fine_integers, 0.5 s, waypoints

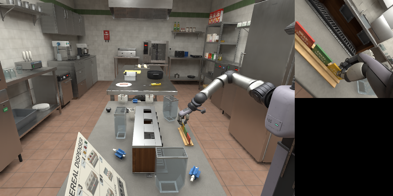R 461 -293 52, 0 0 -100, 100 0 0, 0, tips 13 32 104, 20 45 105, 6 45 105, -9 34 50. Base. Camera 740 656 563, -4 -94 -33, -100 4 2
46079,-29333,5164,22212,22193,-30,39,1303,3191,10431,2033,4485,10539,568,4495,10536,-859,3399,5045,0,0,0

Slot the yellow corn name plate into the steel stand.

46658,-28481,9143,22098,22319,77,0,1382,4386,10000,1808,3780,10334,502,3974,10304,-863,3583,4725,-12,21,-3
